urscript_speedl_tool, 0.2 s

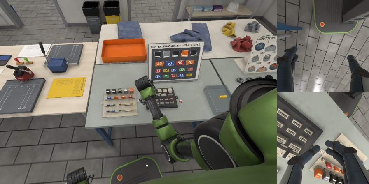R 46 773 445, -12 99 -9, -65 -15 -75, 13, tips 0 -16 146, 12 15 147, -12 14 146. L -272 935 -69, -4 100 3, 24 4 -97, 126, tips 0 75 145, 12 -74 147, -12 -74 147. Base. Head -21 56. Camera 1655, 0 83 56, 100 0 0

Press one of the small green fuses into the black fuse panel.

speedl(in_tool([-0.130, 0.178, 0.030, 0.00, 0.00, 0.00]), a=5) # right
rq_move(228) # right
set_thumb([0.000, 0.000, 0.000]) # right
set_index([0.000, 0.000, 0.000]) # right
set_middle([0.000, 0.000, 0.000]) # right
speedl(in_tool([0.000, 0.000, 0.000, 0.00, 0.00, 0.00]), a=5) # left
rq_move(0) # left
set_thumb([0.000, 0.000, 0.000]) # left
set_index([0.000, 0.000, 0.000]) # left
set_middle([0.000, 0.000, 0.000]) # left
set_base([0.000, 0.000, 0.00])
set_head([0.00, 0.00])
